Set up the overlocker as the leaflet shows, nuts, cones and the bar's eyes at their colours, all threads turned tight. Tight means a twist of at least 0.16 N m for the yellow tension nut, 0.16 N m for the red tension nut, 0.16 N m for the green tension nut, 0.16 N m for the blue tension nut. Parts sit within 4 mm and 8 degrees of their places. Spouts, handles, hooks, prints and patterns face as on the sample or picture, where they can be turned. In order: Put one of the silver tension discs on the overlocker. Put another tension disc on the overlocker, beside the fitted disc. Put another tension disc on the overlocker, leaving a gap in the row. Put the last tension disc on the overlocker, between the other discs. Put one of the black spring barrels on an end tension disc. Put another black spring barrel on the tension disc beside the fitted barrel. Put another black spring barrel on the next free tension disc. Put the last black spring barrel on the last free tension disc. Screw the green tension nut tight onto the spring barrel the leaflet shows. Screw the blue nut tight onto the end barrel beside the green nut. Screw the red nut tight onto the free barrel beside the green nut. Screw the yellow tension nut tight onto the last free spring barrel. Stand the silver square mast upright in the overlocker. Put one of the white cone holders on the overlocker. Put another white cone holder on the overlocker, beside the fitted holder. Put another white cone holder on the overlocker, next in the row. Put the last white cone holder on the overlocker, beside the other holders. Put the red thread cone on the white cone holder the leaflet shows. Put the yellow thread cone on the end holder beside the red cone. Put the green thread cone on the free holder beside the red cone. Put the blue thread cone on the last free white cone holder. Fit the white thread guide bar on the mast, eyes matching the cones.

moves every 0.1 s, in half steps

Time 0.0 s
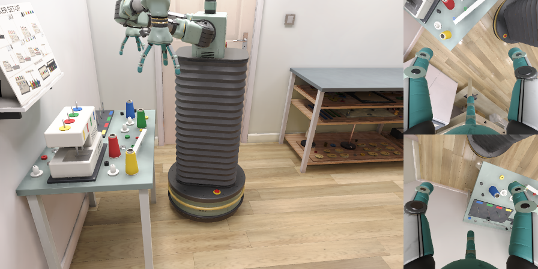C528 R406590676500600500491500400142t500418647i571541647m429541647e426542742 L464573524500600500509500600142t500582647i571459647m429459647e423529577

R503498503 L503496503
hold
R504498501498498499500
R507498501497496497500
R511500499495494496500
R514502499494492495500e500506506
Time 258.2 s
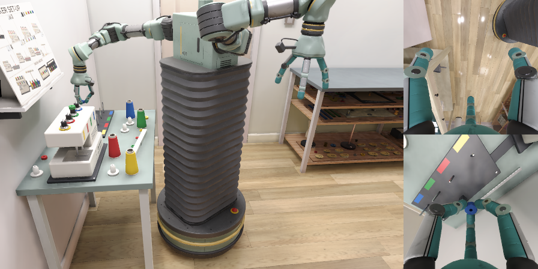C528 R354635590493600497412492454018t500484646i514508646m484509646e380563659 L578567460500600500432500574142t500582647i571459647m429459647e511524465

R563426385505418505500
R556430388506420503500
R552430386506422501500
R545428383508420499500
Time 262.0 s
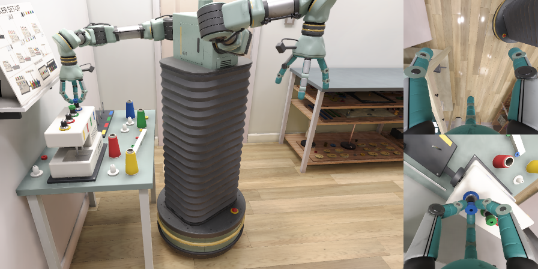C528 R371613535500600500530500405018t500484646i515509646m484510646e378558605 L578567459500600500432500574142t500582647i571459647m429459647e512524465

R501508504
R500498502
hold
hold
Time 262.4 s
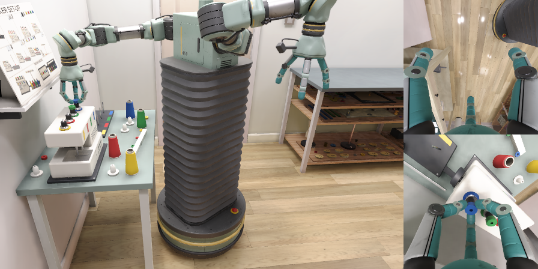C528 R371613535500600500530500405018t500484645i515509646m484510646e378558605 L579567459500600500432500574142t500582647i571459647m429459647e511524465

hold
hold
hold
R500498502500540500500
R500498502500580500500
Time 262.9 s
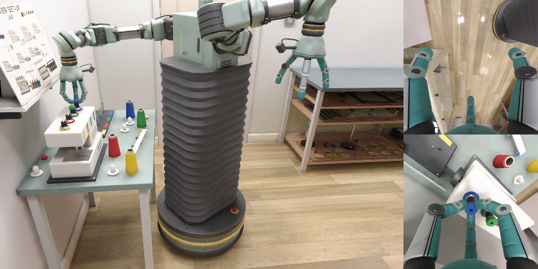C528 R371613535500600500527500404018t500484645i515509646m484510646e378558605 L578567459500600500432500574142t500582647i571459647m429459647e511524465

R500498502500614500500
R501498504500624500500t499511495m517490490
R501498504500628500500
R499498504498628500500
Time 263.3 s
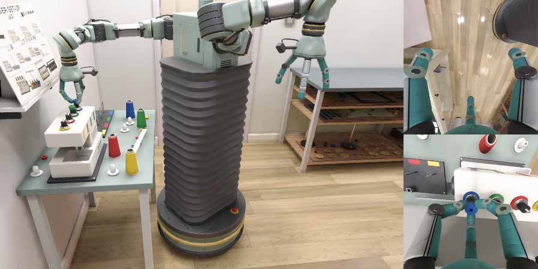C528 R371613534500600500462500407018t500484646i515509646m485510646e377553605 L579567459500600500432500574142t500582647i571459647m429459647e512524465

R499498504498628500500
R499498504498628500500
R499498504500628500500
R499498504500628500500
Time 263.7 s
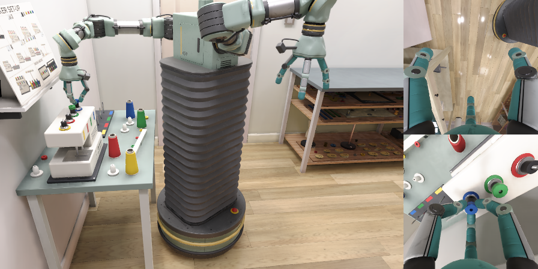C528 R371613534500600500410500456018t500484646i516508646m485510646e377547605 L579567459500600500432500574142t500582647i571459647m429459647e512524465

R499498504500628500500
R499498506500628500500
R499498506500628500500
R499498506500622500500e505478489
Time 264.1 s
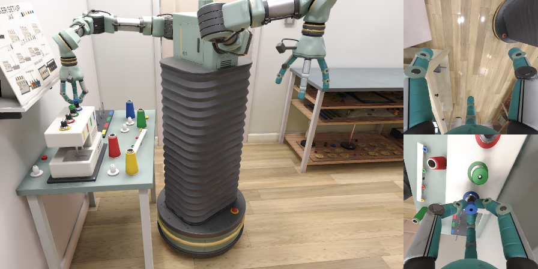C528 R371613534500600500403500526018t500484646i516508646m485510645e378542604 L579567459500600500432500574142t500582647i571459647m429459647e512524465

R499498506500588500500t499511495i483495492
hold
R501498508500518500500
hold
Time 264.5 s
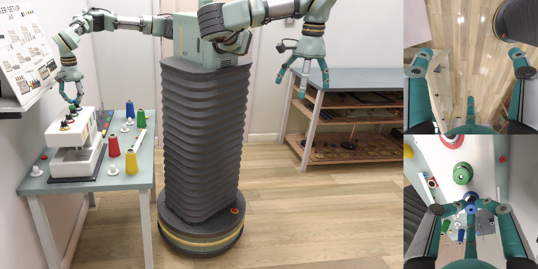C528 R371613534500600500421500561018t500484646i516508646m485510645e378540604 L579567459500600500432500574142t500582647i571459647m429459647e512524465

hold
hold
R501498504500500500500
Ri482496492m515489491
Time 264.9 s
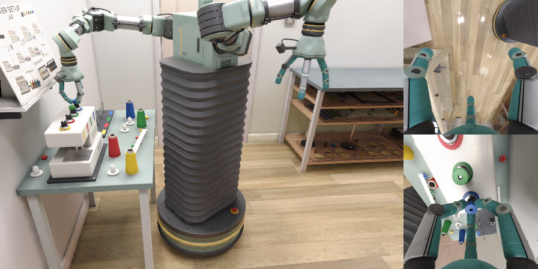C528 R371613534500600500421500562018t500484646i516508646m485510646e378540604 L578567459500600500432500574142t500582647i571459647m429459647e512524465

hold
hold
R501498504500500500500
hold
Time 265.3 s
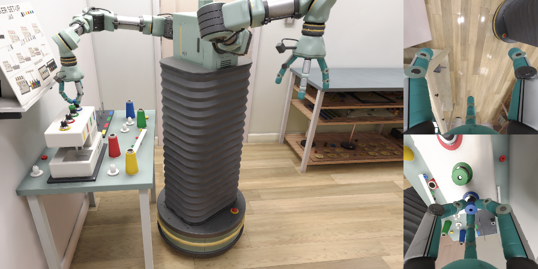C528 R371613534500600500422500562018t500484646i515509646m484509646e378540604 L578567459500600500432500574142t500582647i571459647m429459647e512524465

hold
hold
R501498506500496500500t500508496i488497495m511493494
R501498508500486500500t500502499i496499499m503498499
R501498508502448500500t500499500i501500500m499500500
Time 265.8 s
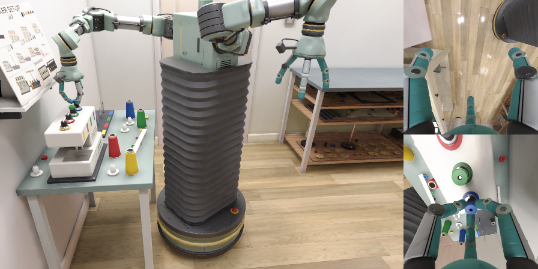C528 R371613534500600499421500562019t500483646i515509646m484509646e378540604 L579567459500600500432500574142t500582647i571459647m429459647e512524465

R501498508502404500500t500498500i502501500m498501500
R501500506502372500500t500497500i503502500m497502500
R501500506500358500500
R501498504500354500500m499501500
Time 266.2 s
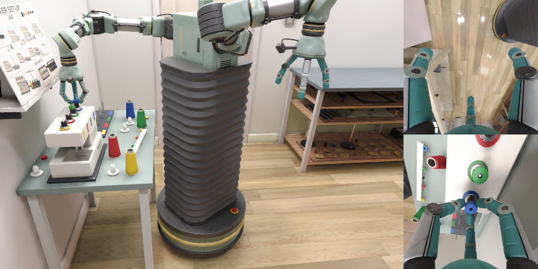C528 R371613534500600500400500507026t500480646i518510647m481510646e378544604 L579567459500600500432500574142t500582647i571459647m429459647e512524465

R501498504500354500500t500498500i501501500
R500498502500354500500
R500498502500354500500
R502498502500354500500i501500500m500501500
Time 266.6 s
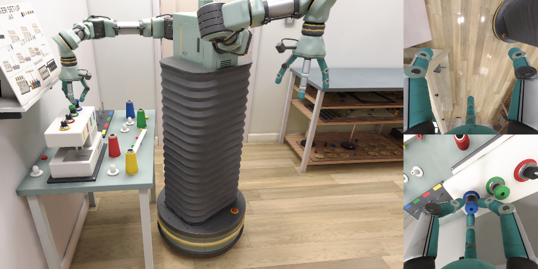C528 R371613534500600500427500431028t500478646i519511647m481511646e377550605 L578567459500600500432500574142t500582647i571459647m429459647e512524465

R502496502500356500500m499501500
R500496502500356500500t500499500
R500498502500356500500
R500498502500356500500
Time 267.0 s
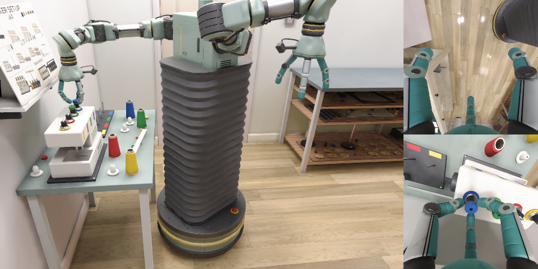C528 R371613534500600500500500400030t500477646i520511647m480511646e377555605 L578567459500600500432500574142t500582647i571459647m429459647e512524465

R502498502500354500500e507542489
R502498502500354500500
R500498502500354500500
R501498504500356500500
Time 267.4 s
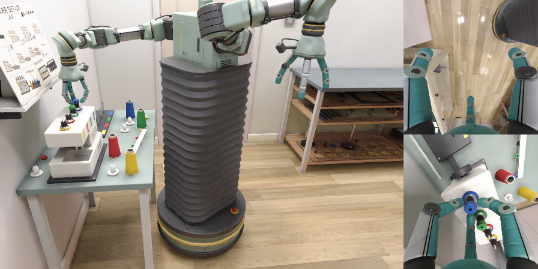C528 R371613534500600500573500432030t500477646i520511647m480512646e378561604 L578567459500600500432500574142t500582647i571459647m429459647e512524465

R501496504500356500500
R501496504500356500500e510538485
R500496502500362502500
R500498502500400502500
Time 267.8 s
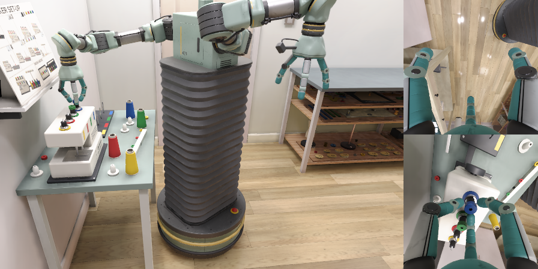C528 R371613534500600500600500506030t500477646i520511647m480512646e379567603 L578567459500600500432500574142t500582647i571459647m429459647e512524465

R500498502
R500498502500480500500
hold
hold
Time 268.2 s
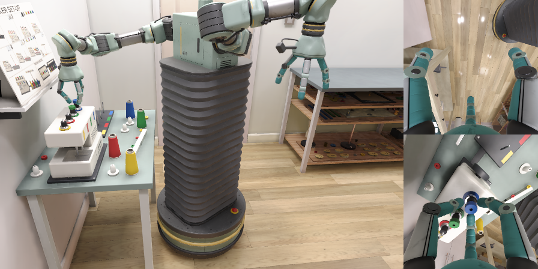C528 R371613534500600500595500531030t500477646i520511647m480512646e380569603 L578567459500600500432500574142t500582647i571459647m429459647e512524465

hold
R501496504500502500500t500504500i495497500m503498500
R501496504500504500500
Rt500504500
R503496504500512500500t500504500i499500499m503498500
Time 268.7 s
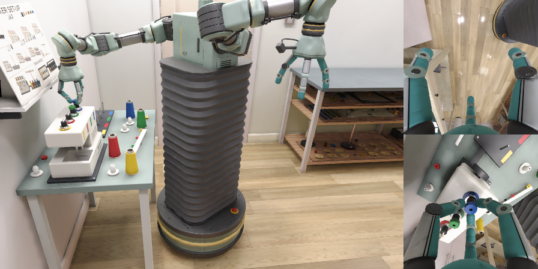C528 R371613534500600500596500529023t500480646i517510647m482510646e380568603 L578567459500600500432500574142t500582647i571459647m429459647e512524465

R502498502500548500500t500504500i500500499m503498500
R502498502498592500500t500500501m504498500
R500498502498626500500t500503498i493496497m504498498
R501498504498640500500t500507496i487493494m508495495e494472503
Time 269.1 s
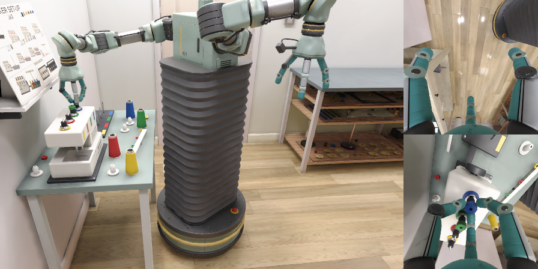C528 R371613534500600500599500490022t500481647i518509647m485510647e379565604 L578567459500600500432500574142t500582647i571459647m429459647e512524465

R501498504500642500500t500512494i482491491m513491492
R501496504500644500500t500513494i482491491m514491492
R500496502500644500500m513491492
R500496502500646500500
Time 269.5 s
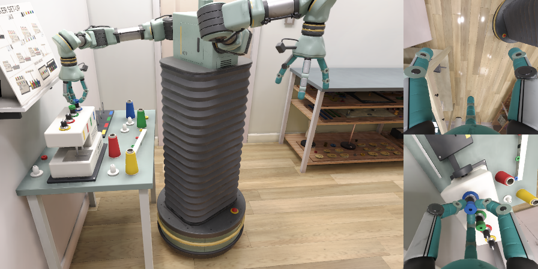C528 R371613534500600500562500421019t500483646i515509646m485509646e378560604 L578567459500600500432500574142t500582647i571459647m429459647e512524465

R500496502500646500500
R501496504498644500500
R501496504498644500500e498474500
R501496504498644500500
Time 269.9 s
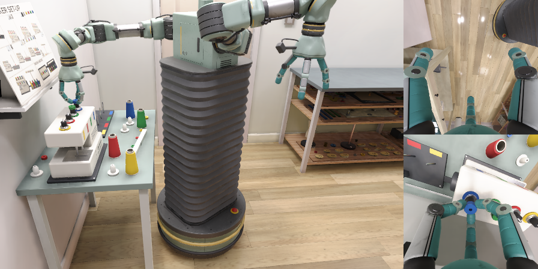C528 R371613534500600500485500401019t500483646i515509646m485509646e377554605 L578567459500600500432500574142t500582647i571459647m429459647e512524465

R501496504500644500500
R501496504500644500500
R501496504500644500500
R501496504500646500500
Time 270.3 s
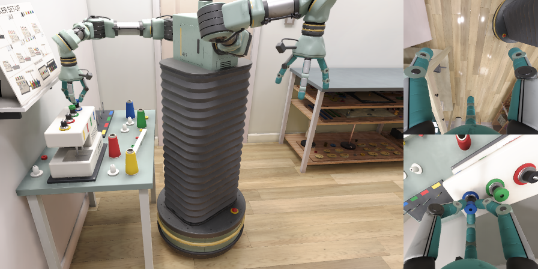C528 R371613534500600500418500443019t500483646i515509646m485509646e377549605 L578567459500600500432500574142t500582647i571459647m429459647e512524465

R501496504500646500500
R501496504500644500500i484490491m513490492
R501496504500644500500
R501496504500636500500
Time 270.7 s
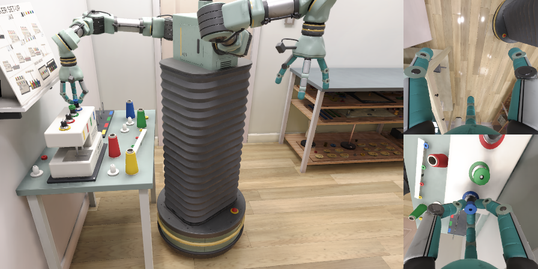C528 R371613534500600500402500521019t500483646i515509646m485509646e378542604 L578567459500600500432500574142t500582647i571459647m429459647e512524465

R501496504500600502500
hold
R503496504500520500500
hold
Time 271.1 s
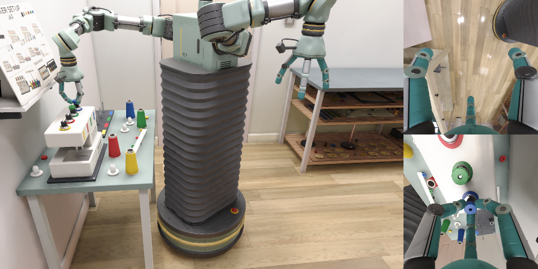C528 R371613534500600501421499561019t500483646i515508646m485509646e378539603 L579567459500600500432500574142t500582647i571459647m429459647e512524465

hold
hold
Rt500506497i492495496m506495496
R503496504500490500500t500501500i499500500m501500500
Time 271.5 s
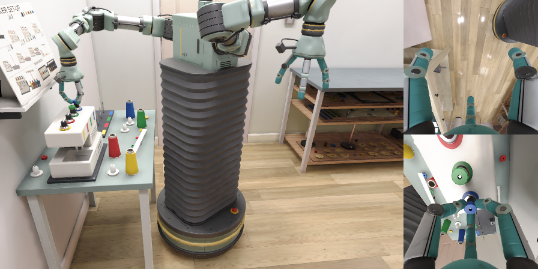C528 R371613534500600500421500561019t500482646i516509646m485509646e378539603 L578567459500600500432500574142t500582647i571459647m429459647e512524465

R503496504500452500500t500498500i501501500m499501500
R501498504500408500500t500497500i502501500m498501500
R501498504500374500500t500497500i502501500m497501500
R501500504500360500500t500498500
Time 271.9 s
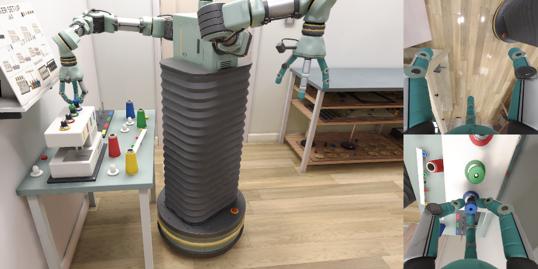C528 R371613534500600500401500516025t500479646i518510647m482510646e378542604 L579567459500600500432500574142t500582647i571459647m429459647e512524465

R500498502500358500500i502501500m499501500
R500498502500356500500t500499500m499501500
R500498502500356500500t500499500
R501498504500354500500
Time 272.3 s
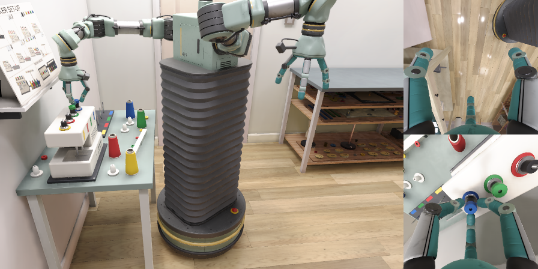C528 R371613534500600500420500439028t500478646i519511647m481511646e377548604 L578567459500600500432500574142t500582647i571459647m429459647e512524465

R501498504500354500500t500499500m499500501
R501498504500356500500i501500500
R500498502500356500500
R500498502500356500500
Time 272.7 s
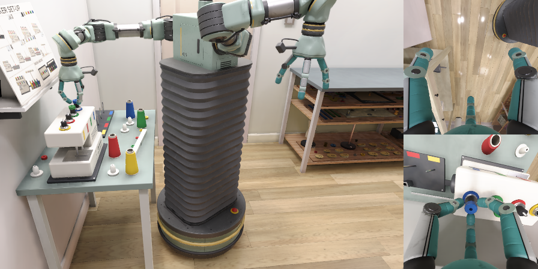C528 R371613534500600500490500401030t500477646i520511647m480511647e377553605 L578567459500600500432500574142t500582647i571459647m429459647e512524465

R500498502500354500500
R500498502500354500500
R503498504500356500500e506544487
R503498504500356500500
